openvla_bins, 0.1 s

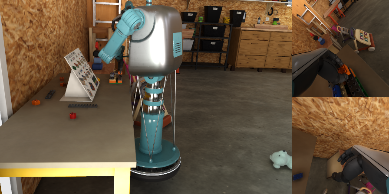R -245 -566 2113, -5 95 31, -87 -19 45, 40, tips 15 19 124, 21 74 125, 4 74 125. L -206 -210 2033, -6 95 31, 11 32 -94, 26, tips 15 -25 124, 21 -65 126, 4 -66 125. Base. Camera 1223, 5 -95 -31

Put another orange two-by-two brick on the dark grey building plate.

128 128 128 128 128 128 107 128 128 128 128 128 128 128 128 128 128 129 128 128 128 128 29 128 128 128 128 128 128 128 128 128 128 128 128
